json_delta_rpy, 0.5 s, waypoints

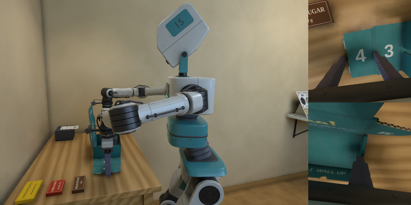R 511 -181 87, 1 0 -100, 24 -97 0, 0. L 427 137 16, 2 -8 -100, 24 -97 9, 76. Base. Camera 211 947 468, 0 -99 -16, -100 -1 2

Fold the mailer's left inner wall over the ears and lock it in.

{"right": {"position": {"x": 0.4, "y": -3.8, "z": -9.0}, "rotation": {"roll": -0.1, "pitch": 0.3, "yaw": 0.0}}, "left": {"position": {"x": 2.4, "y": -9.4, "z": -1.3}}, "base": {"forward": 0.1, "left": 0.1, "turn_left": 0.0}}
